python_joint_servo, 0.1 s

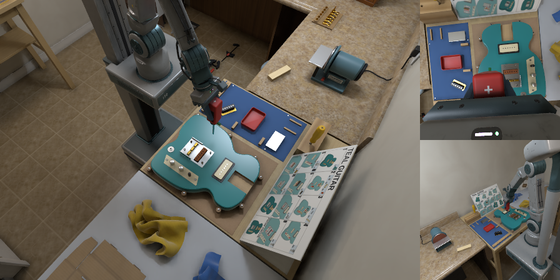R joints 3 4 -14 133 16 25 -30, 454 -99 233, 35 0 -94, -2 -100 0, 42. Torso joints 607. Base. Camera 748 -555 988, -28 41 -87, 82 58 1
arm.servo_j([0.059, 0.069, -0.249, 2.317, 0.285, 0.428, -0.529])
arm.gripper.move(0.042)
torso.move(0.607)
base.move(0.000, 0.000, 0.000)

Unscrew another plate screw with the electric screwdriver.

arm.servo_j([-0.041, 0.117, -0.214, 2.244, 0.196, 0.431, -0.316])
arm.gripper.move(0.032)
